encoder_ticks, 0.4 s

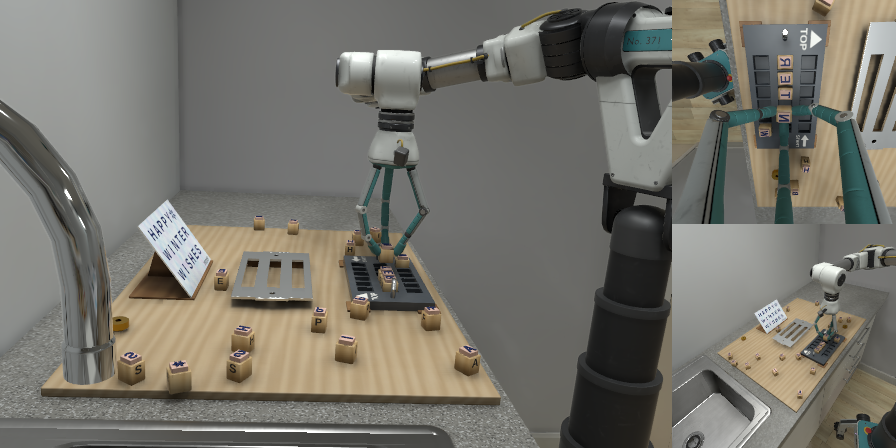R joints 64 59 -70 117 -103 94 -69, 401 -204 75, 0 0 -100, 58 -82 0, 20, tips 0 -18 199, 16 10 199, -11 6 199. Torso joints 461. Base. Camera 935 611 360, -45 -86 -25, -89 46 5
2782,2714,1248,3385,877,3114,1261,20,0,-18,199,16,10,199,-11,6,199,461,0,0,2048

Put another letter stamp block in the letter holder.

2766,2708,1239,3373,857,3097,1256,5,0,-12,198,9,1,196,-8,5,198,461,0,0,2048
